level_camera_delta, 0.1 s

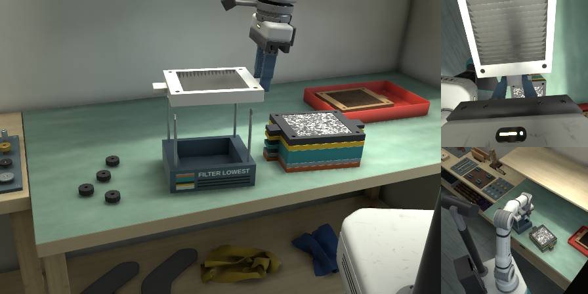R 89 304 903, -10 99 -3, -21 1 98, 31. Camera 1302, 1 45 90, 100 -3 0

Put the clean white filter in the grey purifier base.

R494509500500500501469
